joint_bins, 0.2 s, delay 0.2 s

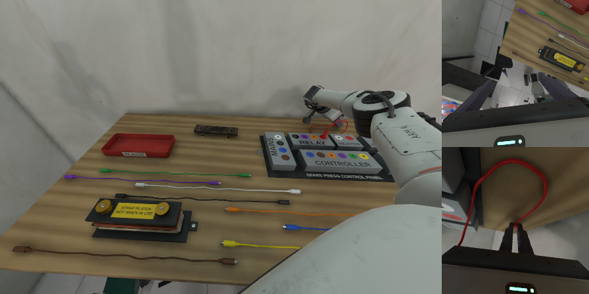R joints 87 55 -121 30 -117 68 -84, 435 -838 26, -20 -77 -61, 97 -26 1, 12. L joints -19 136 36 92 134 -96 27, 411 325 286, 0 0 -100, 0 -100 0, 128. Torso joints 322. Base. Head -29 42. Camera 144 -41 438, 66 -36 -66, -48 -88 0

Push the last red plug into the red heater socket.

138 133 138 123 139 136 126 0 128 128 128 128 128 128 128 255 128 128 128 128 128 128
